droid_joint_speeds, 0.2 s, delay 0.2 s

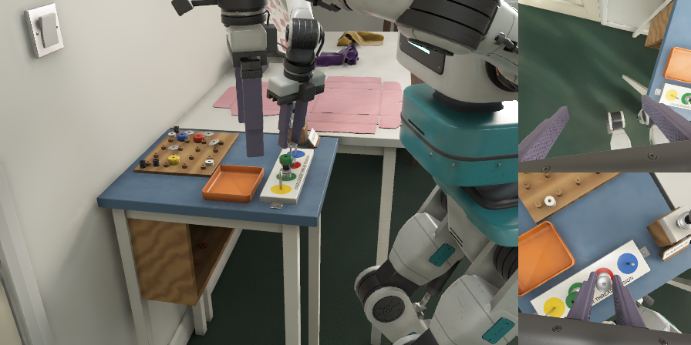R joints 111 41 -115 129 -91 81 -35, 358 -195 79, 10 -17 -98, -86 -50 0, 28. L joints 118 33 -99 87 -67 98 -126, 481 166 258, 0 0 -100, 0 -100 0, 128. Torso joints 280. Base. Camera 544 917 561, -9 -89 -45, -99 12 -4

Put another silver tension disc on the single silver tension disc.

[-0.10, -0.03, -0.06, -0.02, -0.13, -0.06, 0.03, 0.84, 0.00, 0.00, 0.00, -0.01, 0.00, 0.00, 0.00, 0.00, 0.000, 0.000, 0.000, 0.00]
